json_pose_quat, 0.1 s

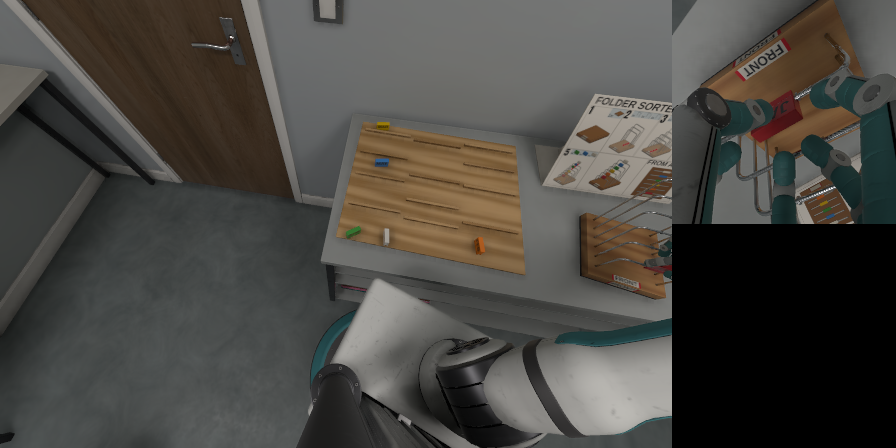R 546 -379 149, 21 3 -98, 96 20 21, 31, tips 0 -26 147, 40 -13 147, 13 18 147, -13 18 147, -41 -13 147. Base. Camera -4 214 765, 37 21 -90, 49 -87 0
{"arm": {"position": [0.546, -0.379, 0.149], "rotation": [0.071, 0.629, 0.770, 0.078], "gripper": 0.031, "thumb": [0.000, -0.026, 0.147], "index": [0.040, -0.013, 0.147], "middle": [0.013, 0.018, 0.147], "ring": [-0.013, 0.018, 0.147], "little": [-0.041, -0.013, 0.147]}, "base": [0.000, 0.000, 0.000]}

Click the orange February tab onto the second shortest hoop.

{"arm": {"position": [0.535, -0.348, 0.161], "rotation": [0.059, 0.576, 0.812, 0.078], "index": [0.041, -0.013, 0.147], "little": [-0.041, -0.014, 0.147]}}
